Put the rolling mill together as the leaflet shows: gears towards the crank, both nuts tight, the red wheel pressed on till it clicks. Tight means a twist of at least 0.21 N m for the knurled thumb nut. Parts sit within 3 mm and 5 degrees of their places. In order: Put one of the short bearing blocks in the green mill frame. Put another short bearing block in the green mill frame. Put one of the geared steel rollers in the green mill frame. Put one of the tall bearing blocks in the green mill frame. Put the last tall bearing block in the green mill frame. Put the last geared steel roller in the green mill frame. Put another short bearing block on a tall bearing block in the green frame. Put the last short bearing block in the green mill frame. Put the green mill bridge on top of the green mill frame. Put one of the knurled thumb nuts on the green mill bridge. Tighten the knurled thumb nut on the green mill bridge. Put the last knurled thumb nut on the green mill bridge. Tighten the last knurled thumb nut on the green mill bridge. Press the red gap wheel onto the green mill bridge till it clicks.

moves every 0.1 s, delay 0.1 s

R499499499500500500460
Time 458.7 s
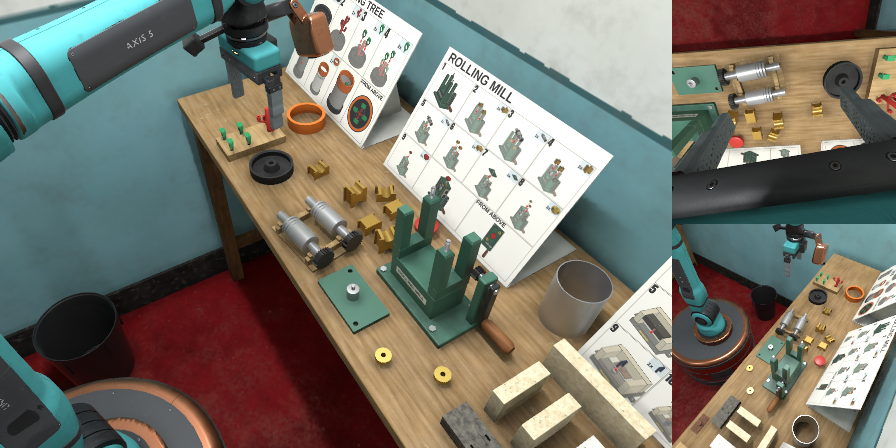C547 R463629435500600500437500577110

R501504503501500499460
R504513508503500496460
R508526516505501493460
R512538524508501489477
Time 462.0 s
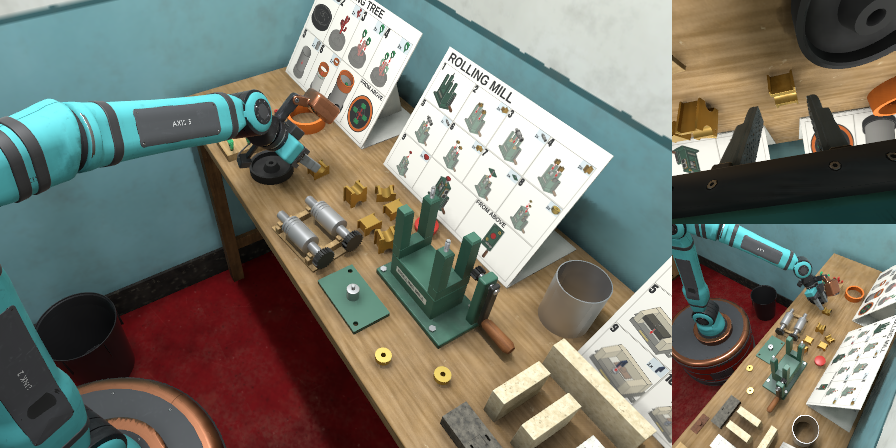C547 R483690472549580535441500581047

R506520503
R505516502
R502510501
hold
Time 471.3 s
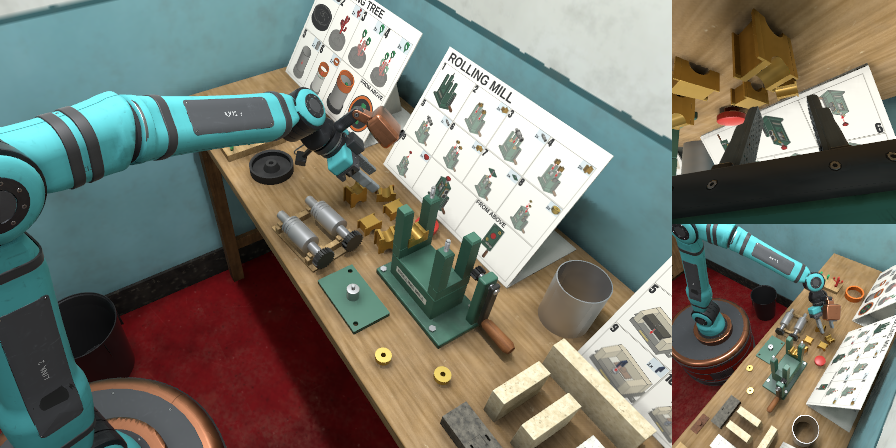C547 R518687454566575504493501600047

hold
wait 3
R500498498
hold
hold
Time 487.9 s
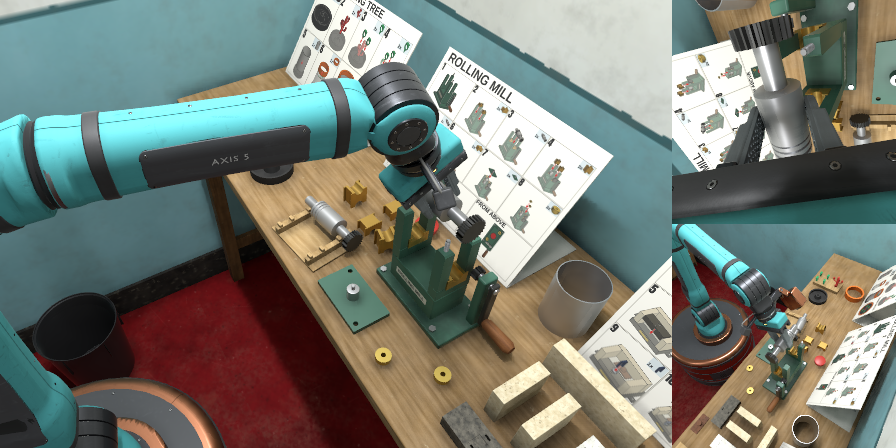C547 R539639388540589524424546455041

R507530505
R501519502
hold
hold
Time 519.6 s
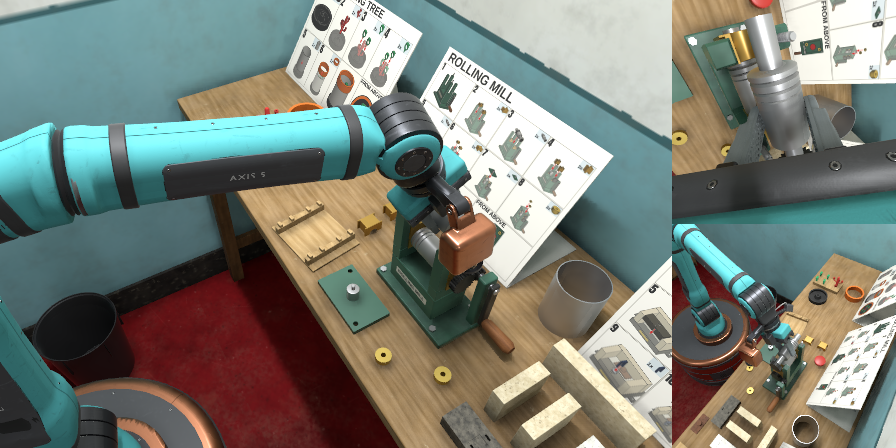C547 R542649389541588524576452544041

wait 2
R498496500500500499500
hold
R498498500
R498501499
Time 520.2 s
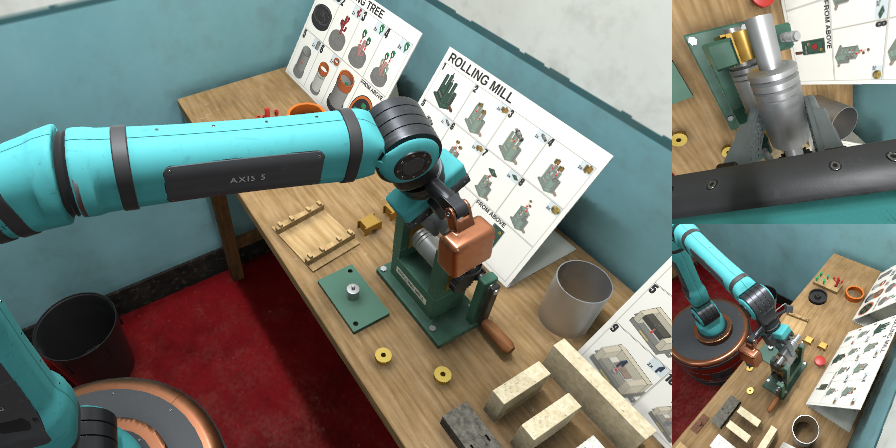C547 R542650389542588524576452544041

R498505499500500499500
R498508499
R497513500
R497519500
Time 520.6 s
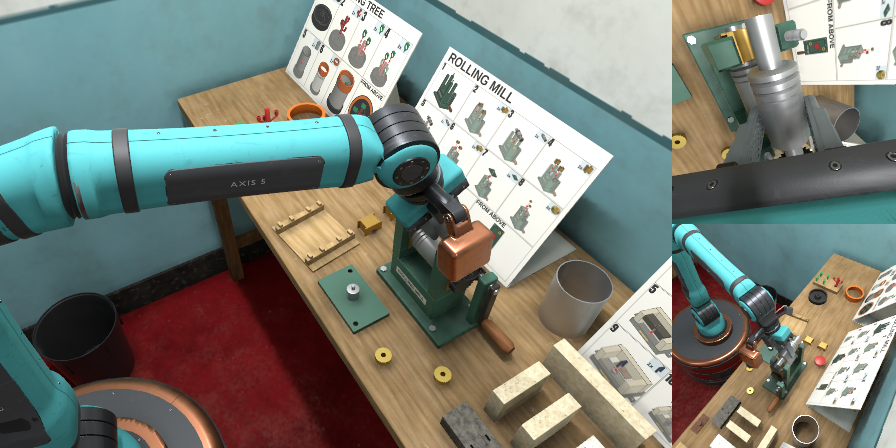C547 R542653389542587524576452544041

R498520500
R498518500
R498511499
hold
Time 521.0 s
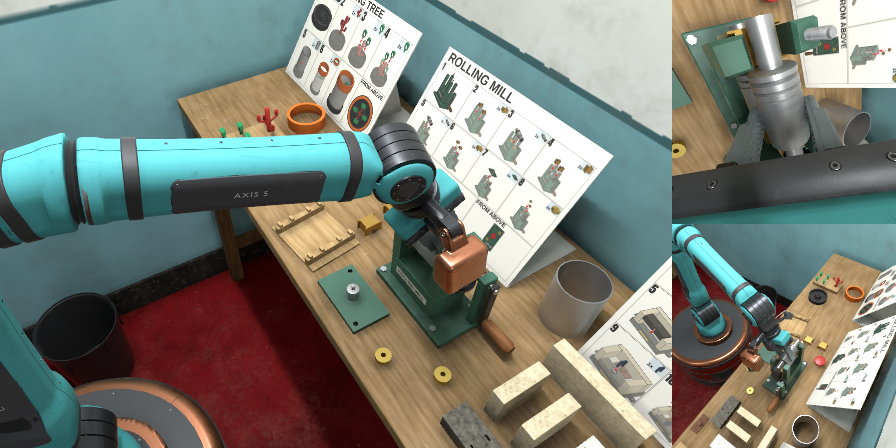C547 R542660389542587524576452544041

R498499499
hold
hold
R499499500500500500515
R499499500500500500510
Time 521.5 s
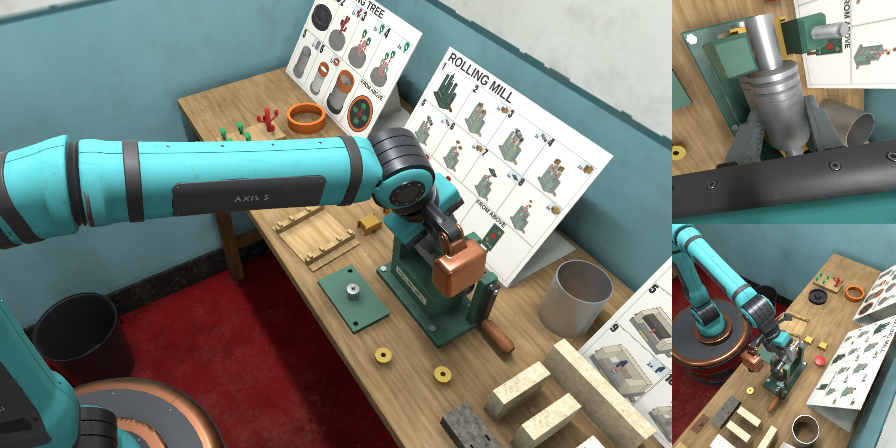C547 R542661389542587524576452544041

hold
hold
hold
hold
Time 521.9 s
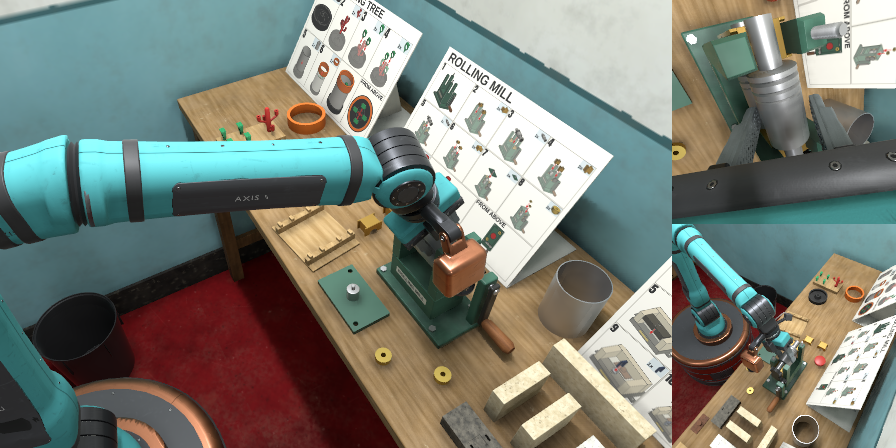C547 R542661389542587524576452544051

hold
hold
hold
R498499501
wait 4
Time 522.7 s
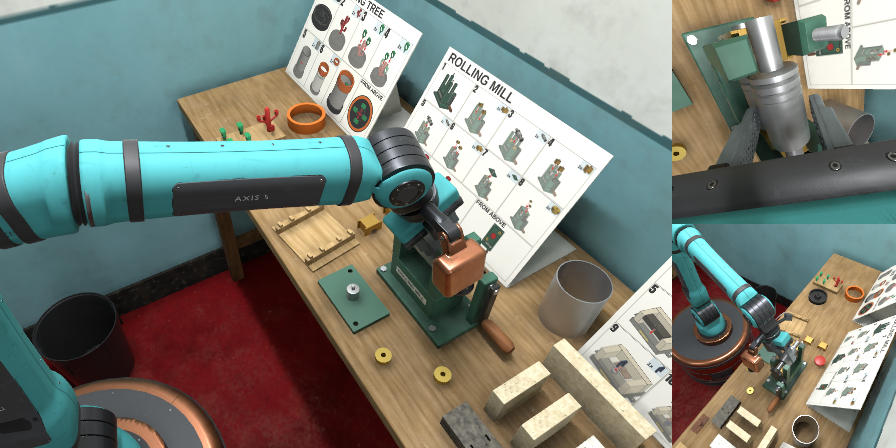C547 R541661389542588524576452544051

R493488497
R488478495
R481469494499497498500
R476468498497492497496
R469474507493483494500
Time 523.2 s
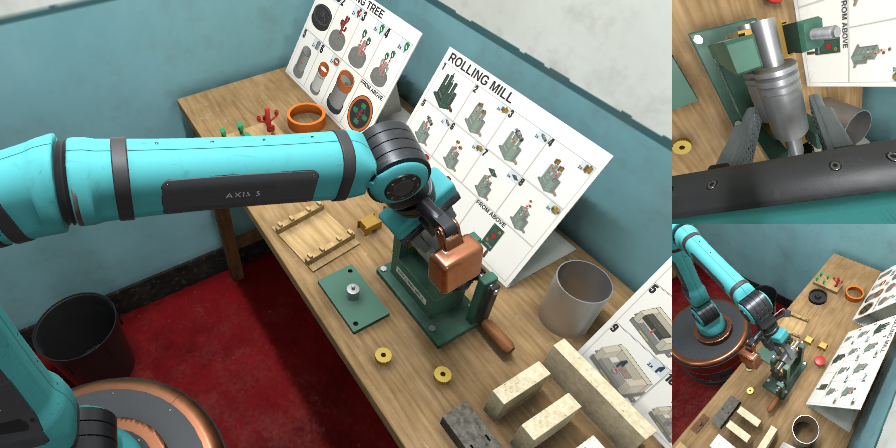C547 R539657388542587524575451544051

R463483518488473491500
R456491529483463487500
R452499537480456484500
R453509542478452482500
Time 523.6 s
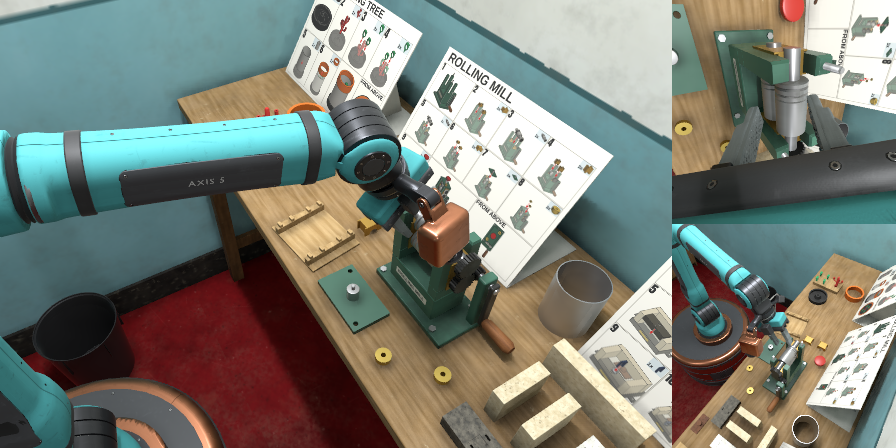C547 R529651392543586525558452566047

R457522546478451481500
R465535548478453482500
R473546549479456482500
R480553548480460484500
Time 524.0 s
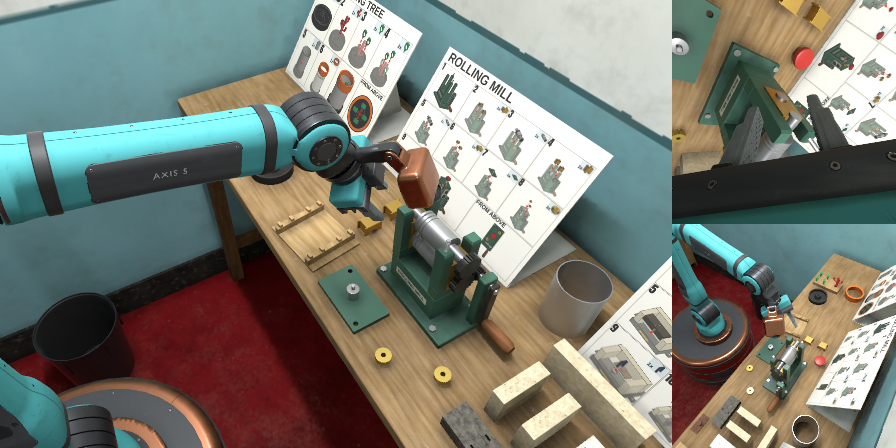C547 R515656406547584528507465593047

R485558546482463485500
R490560543484467486500
R494560538486472488500
R498552529490479491500
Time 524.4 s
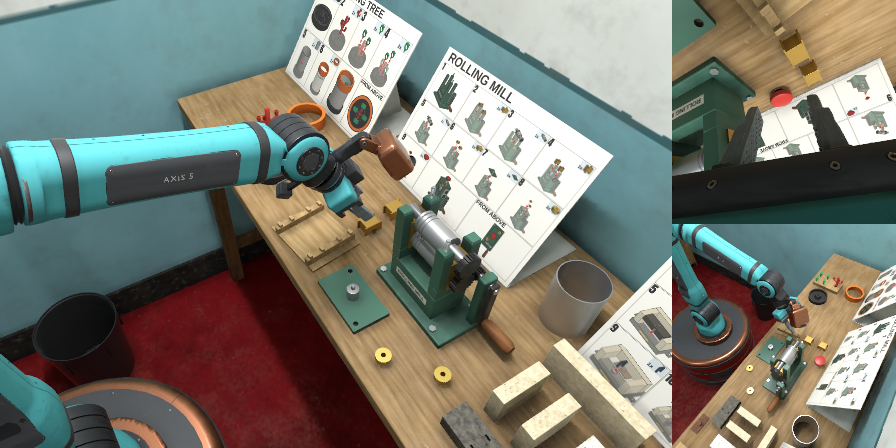C547 R510673420549582530464488592047

R501541520494487494500
R501526510
R500513504499497499500
hold
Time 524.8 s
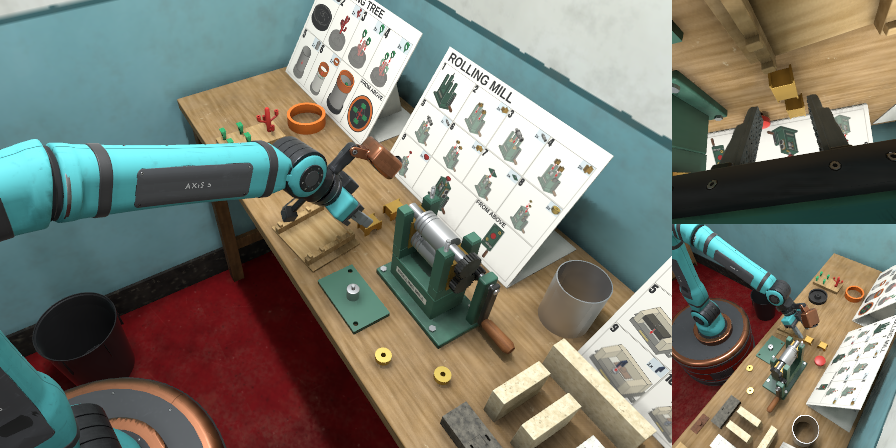C547 R510687428550581531447500585047

hold
R500499500
hold
hold
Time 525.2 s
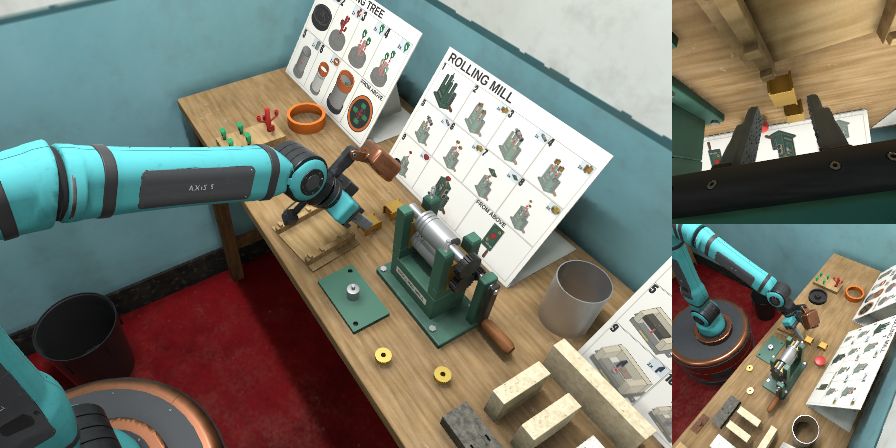C547 R510689428550581532446500584047

hold
hold
R500498499
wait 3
R502508501
R504517502
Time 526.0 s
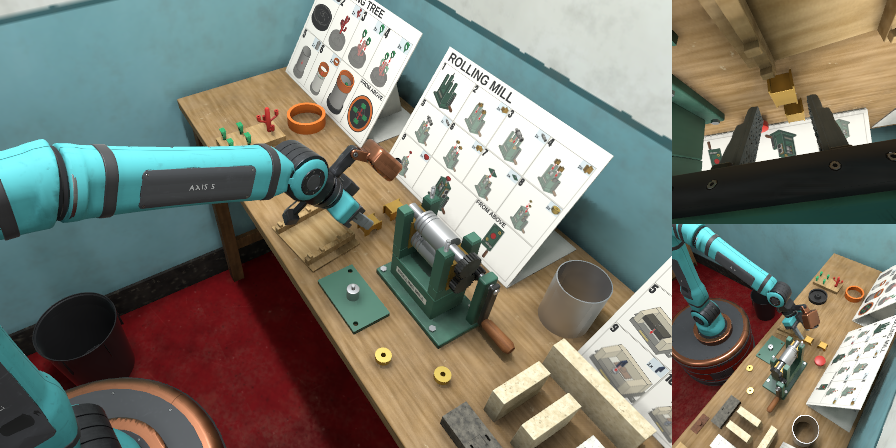C547 R510689428550581532446500584047

R506523503
R506521503
R503513502
R501506501
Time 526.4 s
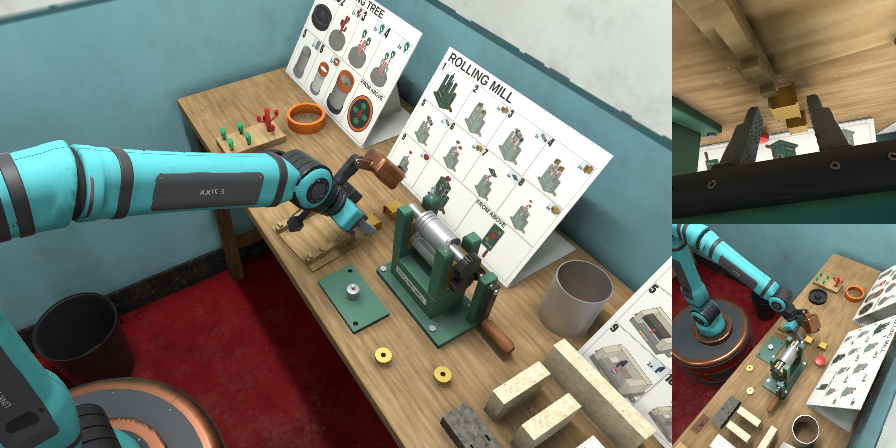C547 R512695429549581532446500584047

hold
hold
R500499499500500500460
R500499499500500500460
R499499499500500500463
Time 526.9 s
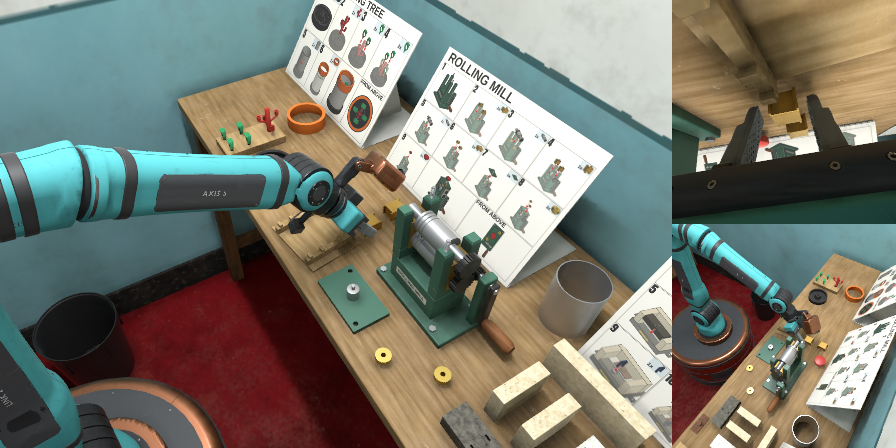C547 R512696430550581532446500584037

R499499500
hold
hold
R499487498
R499475496
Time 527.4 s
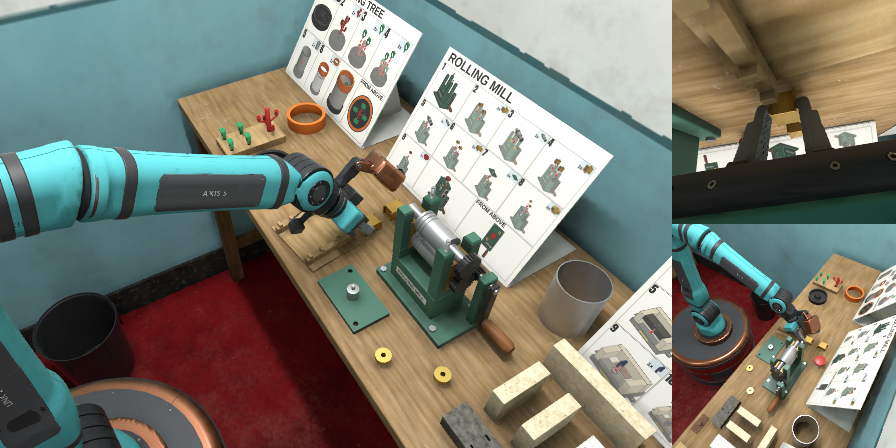C547 R512696430550581532446500584029

R500459491
R499450486
R499452484
R499457483
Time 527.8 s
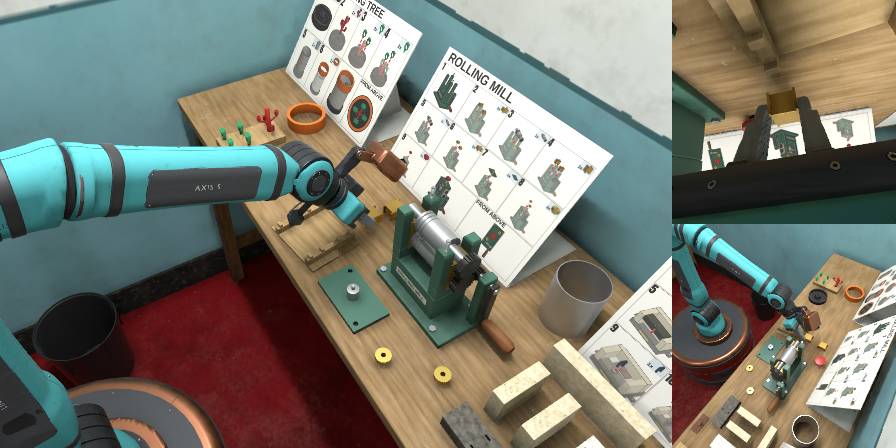C547 R512687428549581532446500584029

R500459480500501499500
R501457477
R503448472
R506442467500501500500
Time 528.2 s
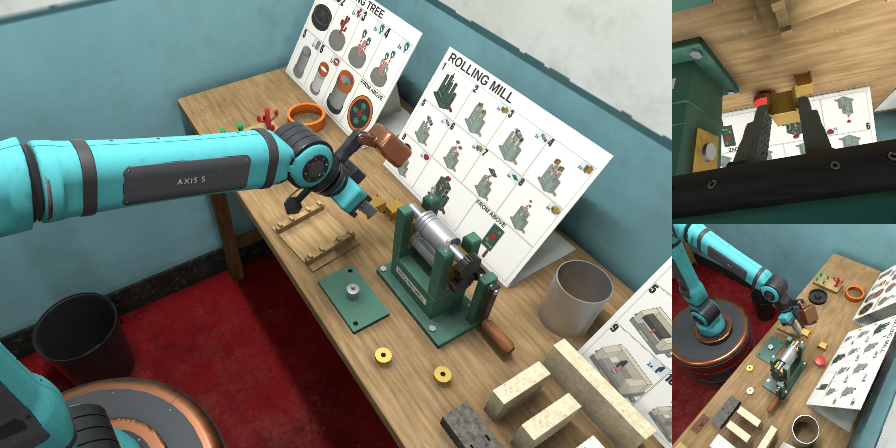C547 R513674422550581531446500584029

R511437464501502500500
R516437463
R525441465500502500500
R533449468500502499500
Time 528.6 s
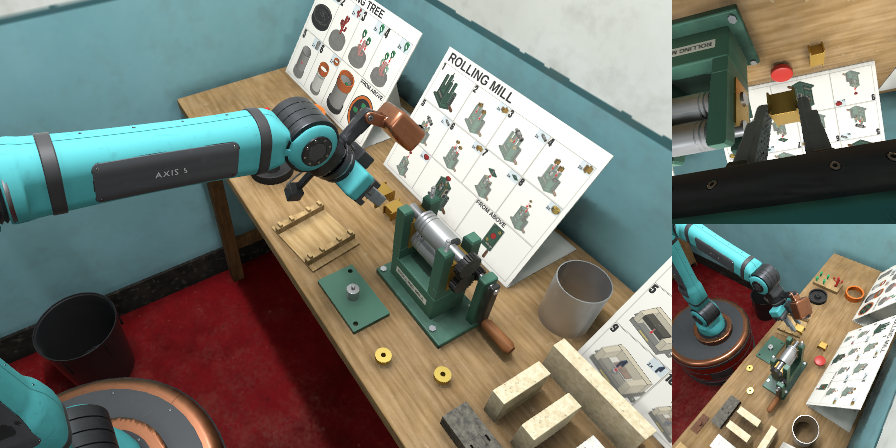C547 R515656412550581531447500585029

R535464473
R533480478500502499500
R524498484
R515509490
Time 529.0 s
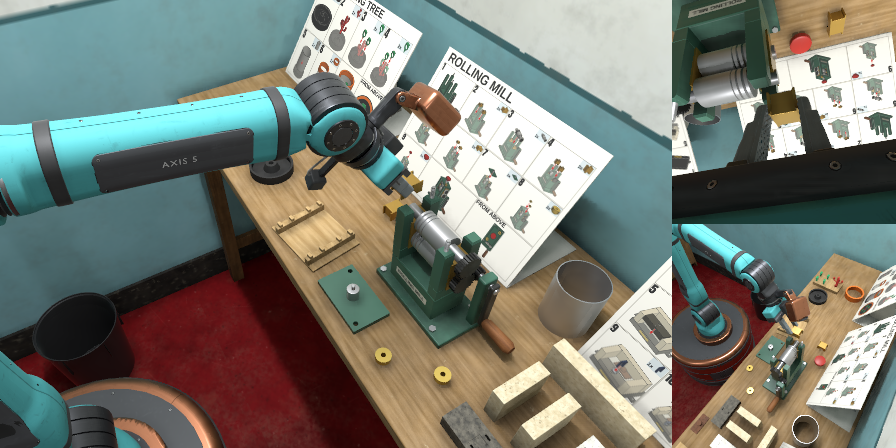C547 R526643403550581530449500586029

R507511495
R502507498
hold
hold
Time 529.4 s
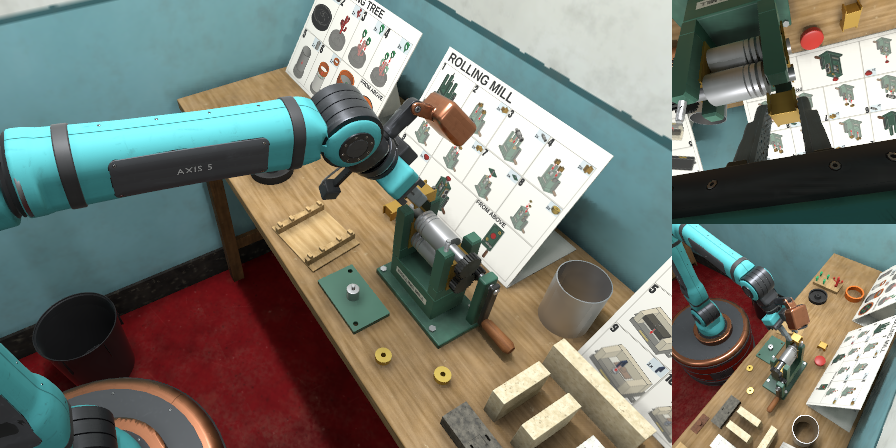C547 R530646400551581530449500586029

hold
R499503500
R499507500
R499513500
R499516500
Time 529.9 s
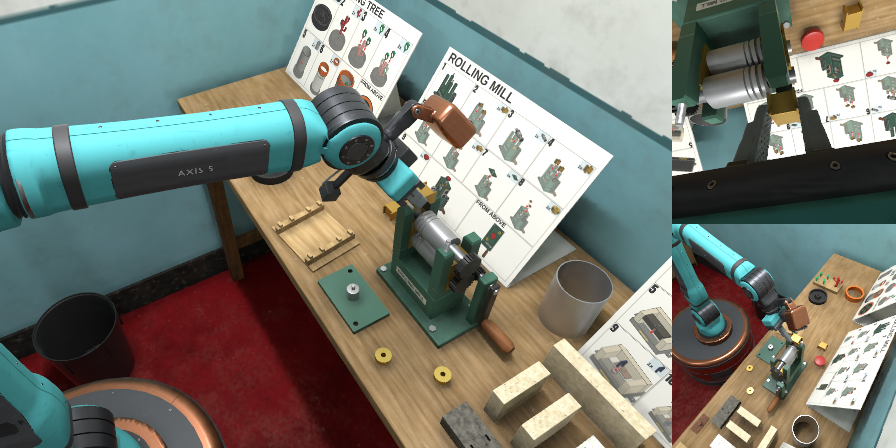C547 R530647400551581530450500586029

R498517499
R498515499
R498509499
hold
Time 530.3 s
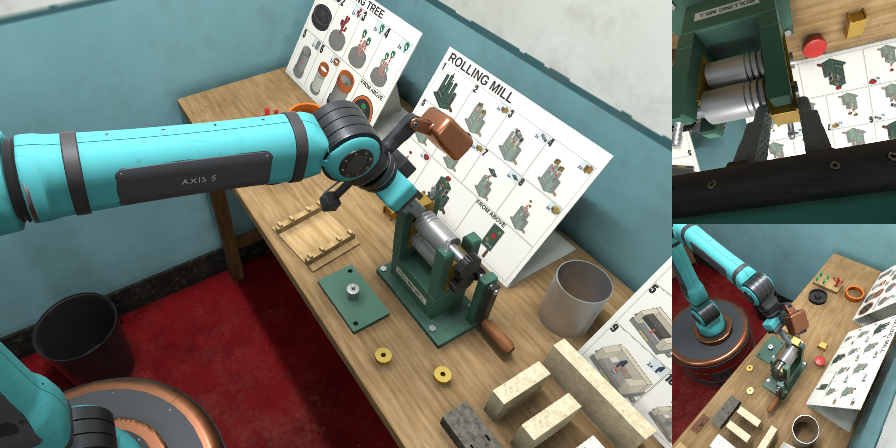C547 R530653400551581530450500586029

R499501500
hold
hold
hold
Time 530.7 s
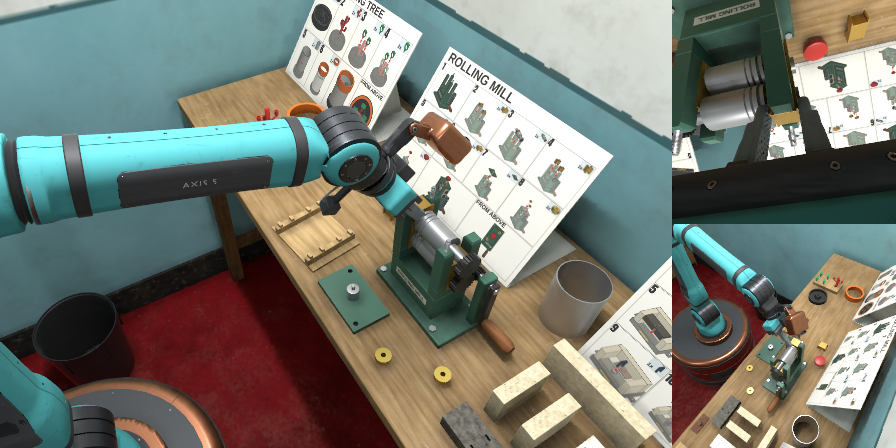C547 R530654400551581530450500586029

R499498500500500501515
R499498500500500500509
hold
R499499499
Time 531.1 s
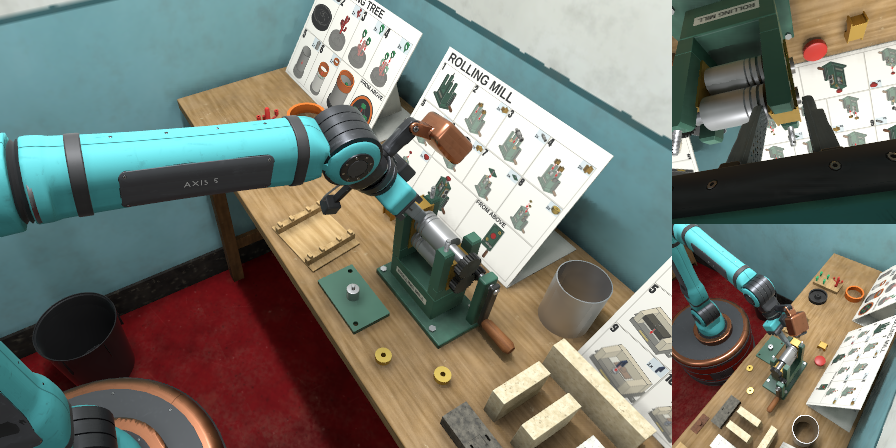C547 R530654400551581530450500586038

hold
hold
R493489497
R487479495
R481471497
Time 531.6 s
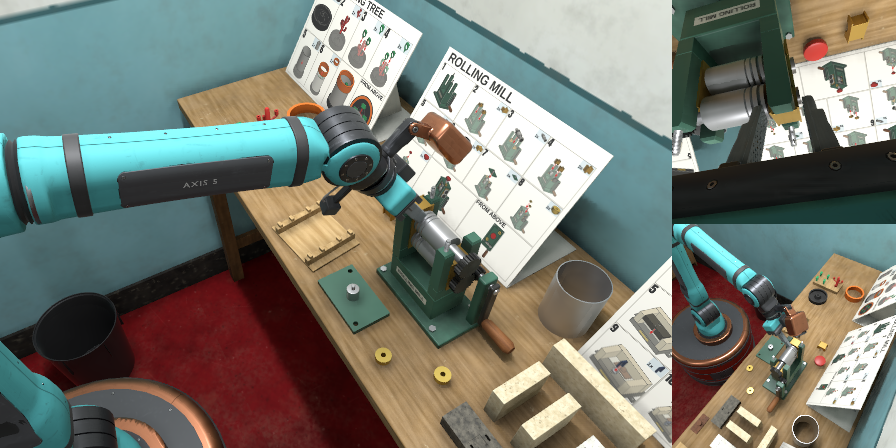C547 R530654400551581530450500586038

R480470504500500500509
R484477516
R490486527
R496497534500499500500
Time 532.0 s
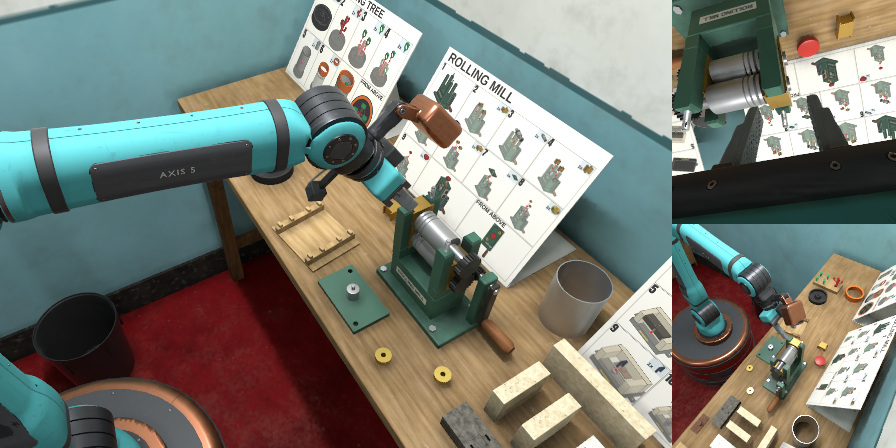C547 R524646401551581530450500586047

R499507538
R500521543
R500533548501499499500
R499546549
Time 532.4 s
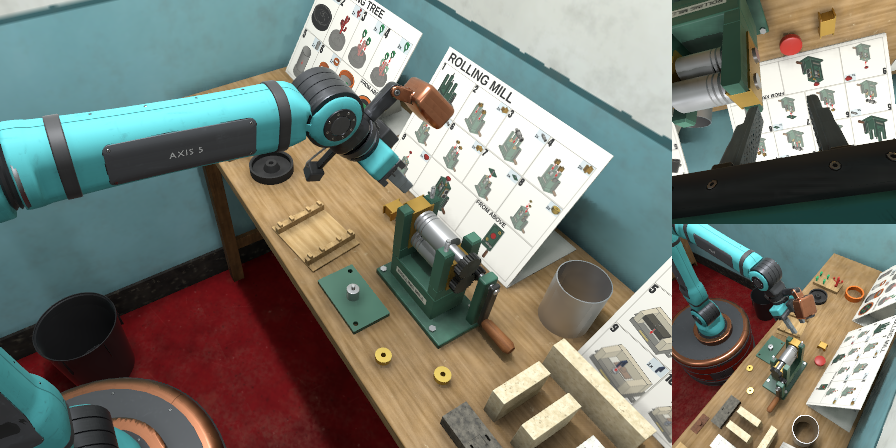C547 R524647412551581530449500586047

R498555547
R497560542
R497563538501499500500
R498564534
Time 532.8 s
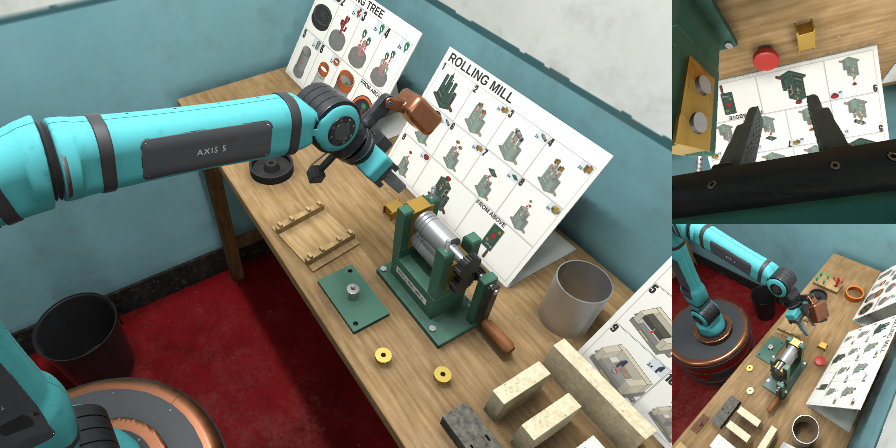C547 R524662427551580530449500586047

R499562530
R501552524
R502541516500499499500
R502525509
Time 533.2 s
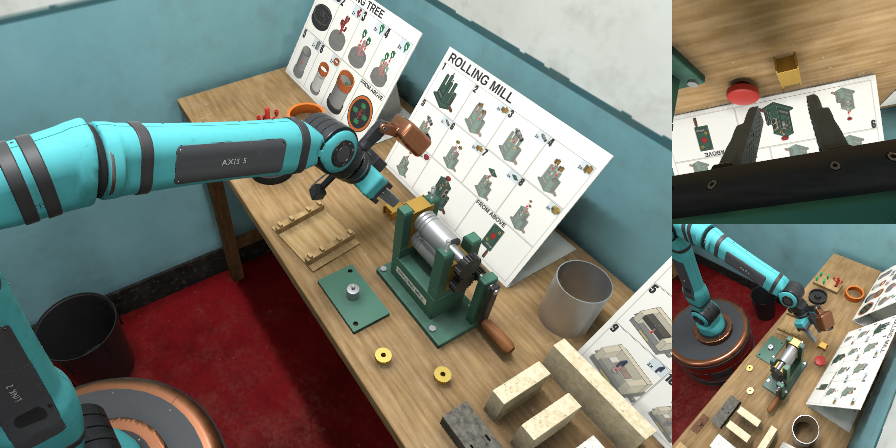C547 R523682437551580531448500585047

hold
hold
hold
hold
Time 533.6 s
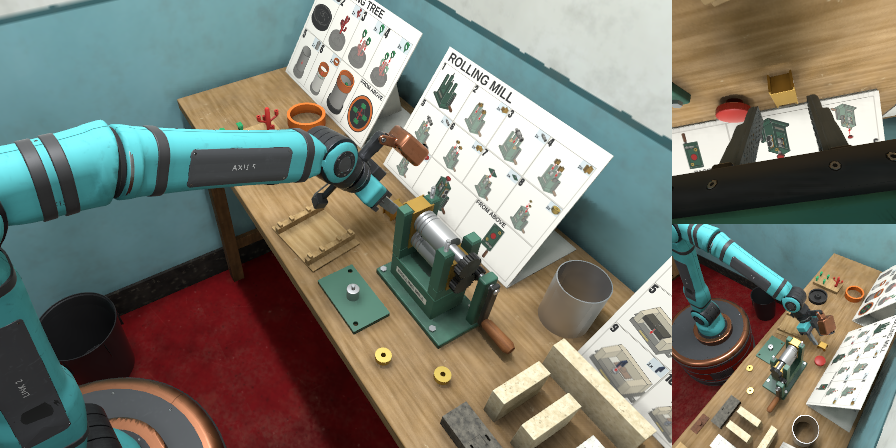C547 R524689439551580531447500585047

R503508501
R505517503
R507522504
R506521504
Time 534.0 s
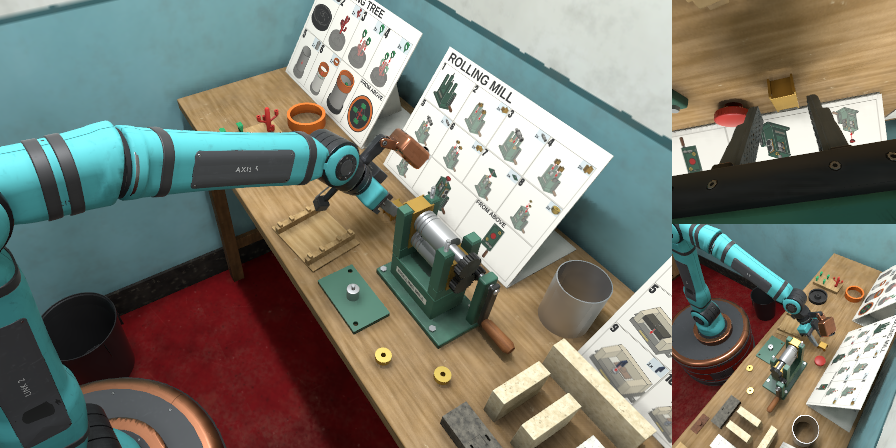C547 R525692440551580532447500585047

R503513502
hold
hold
hold
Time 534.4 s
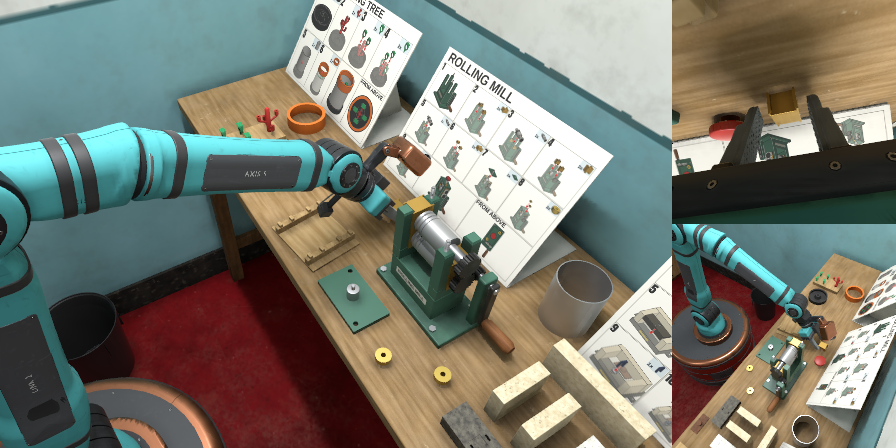C547 R526696441551580532447500585047

R499499499500499500460
R499499499500499500460
R499499499500500500460
R500499500500500500471
hold
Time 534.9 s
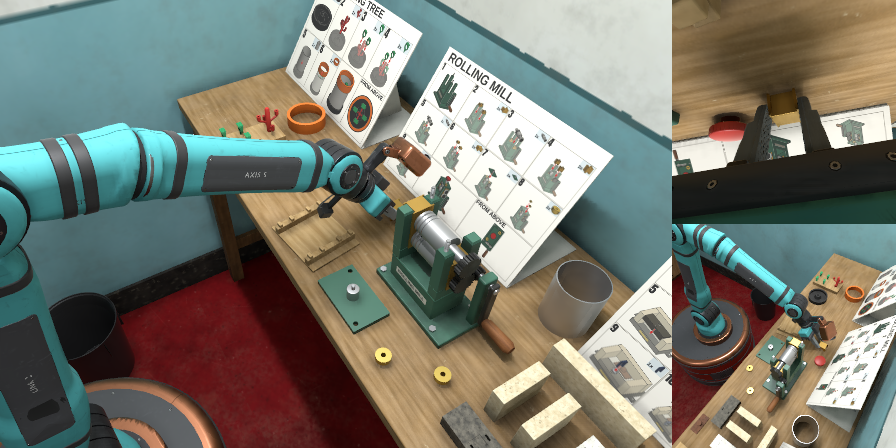C547 R526696440551580532447500585029

hold
hold
R499499499
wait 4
R499487499
R500475498
R501457495
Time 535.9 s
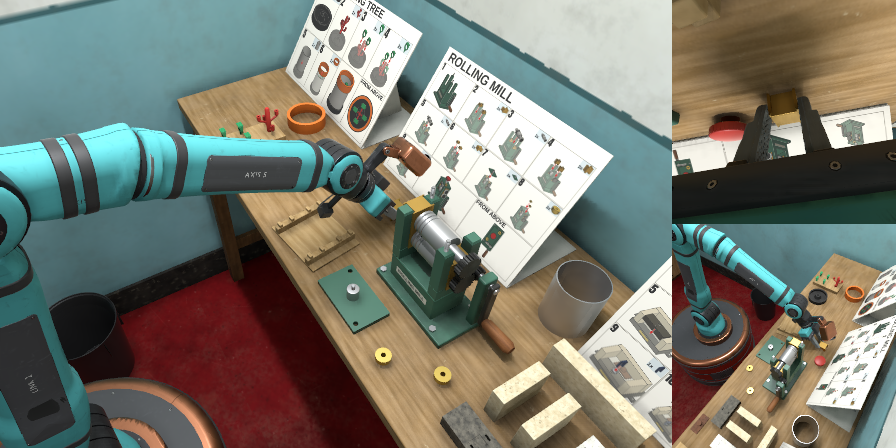C547 R526696440551580532447500585029

R502444491
R503435486
R503430483
R504429479
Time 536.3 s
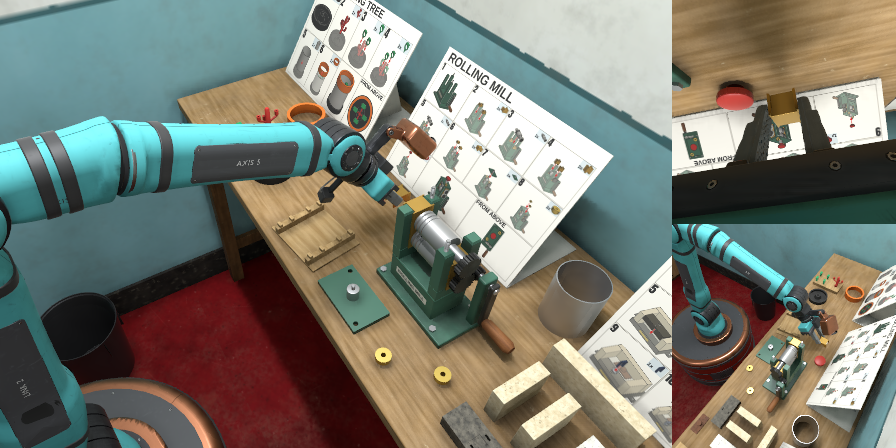C547 R527682438551580532447500585029

R505427477501501500500
R507429472
R508431469
R509435462
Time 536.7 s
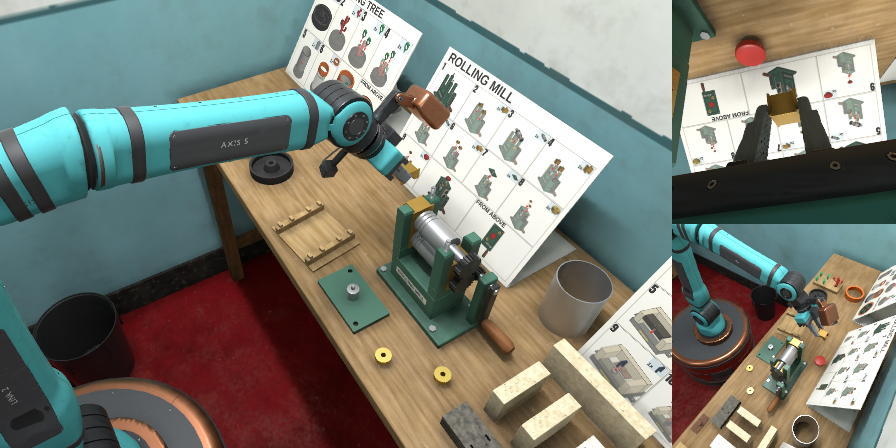C547 R529660432551580532447500585029

R510440456
R512448448500501499500
R513456443
R514469444
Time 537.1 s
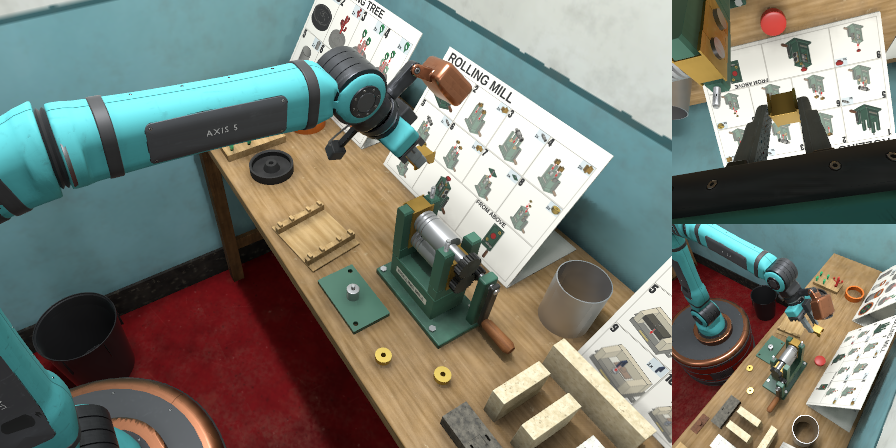C547 R532641419551580532447499585029

R512481448499501500500
R511490454
R510495458
R511498452500501499500
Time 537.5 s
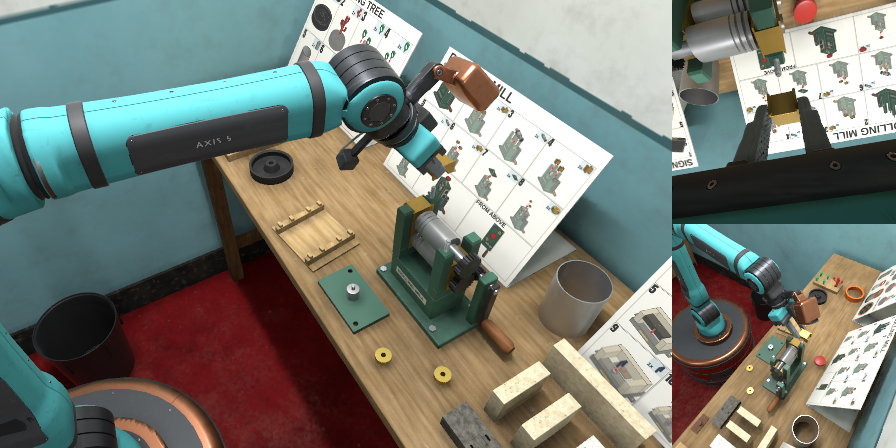C547 R537634403551580531448500586029

R513500444500502499500
R513503441
R512507447
R508517463
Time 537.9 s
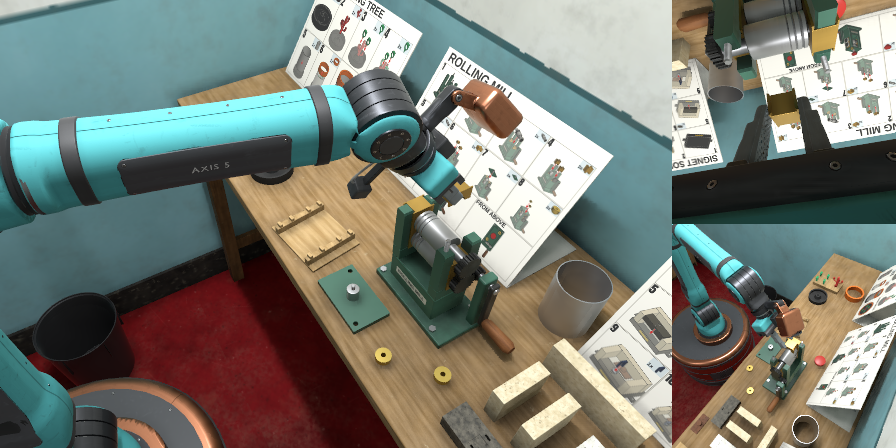C547 R541634387552580531449500586029

R504526479
R501531491
R499530497
R499521499
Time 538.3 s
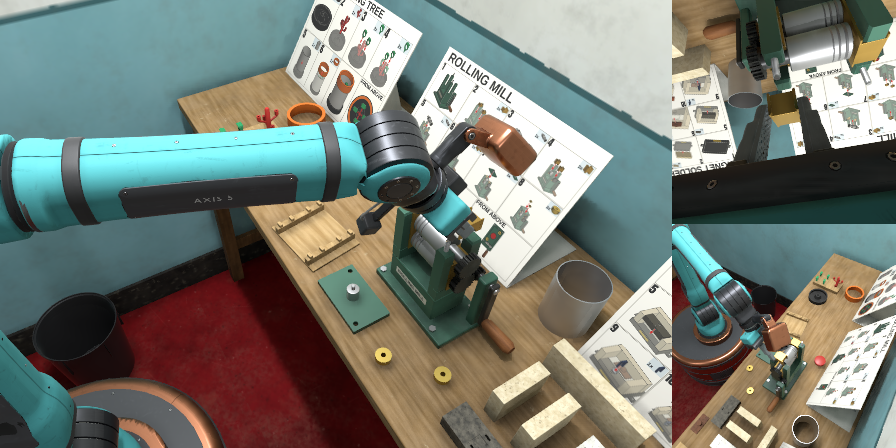C547 R543641377552580530450500586029

R498511500
hold
hold
hold
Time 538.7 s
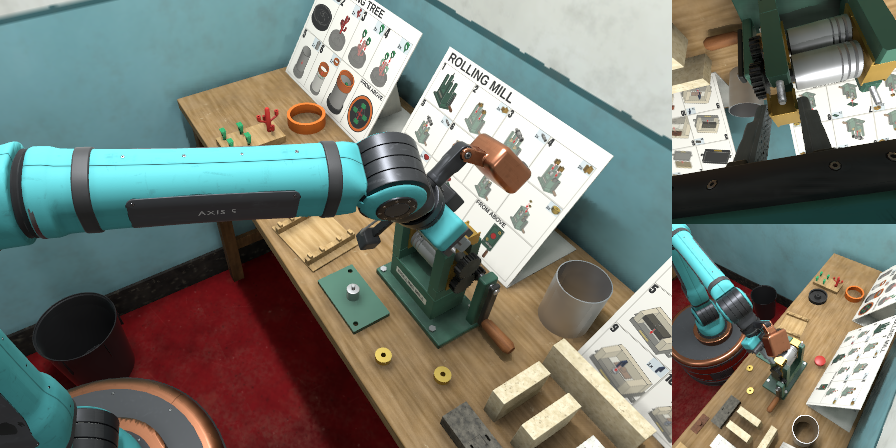C547 R543647377552580530450500586029

hold
hold
hold
R498498501
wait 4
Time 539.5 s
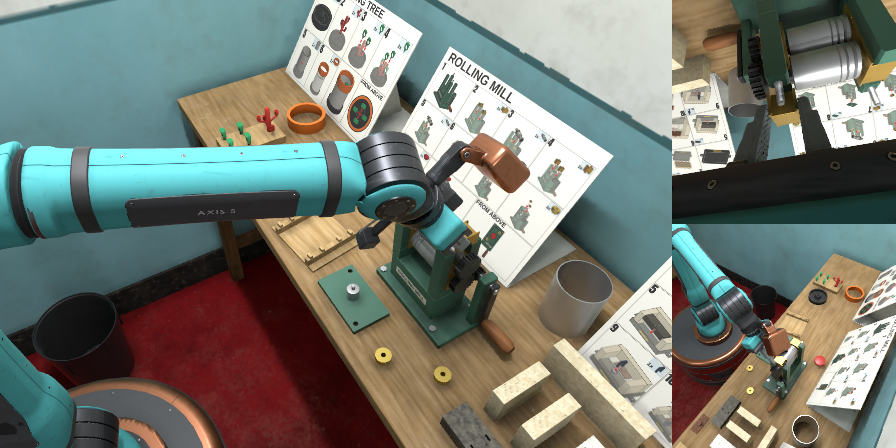C547 R543647377552580530450500586029

R499502500500500501500
R499507500
R499512500
R499516500
R498516500
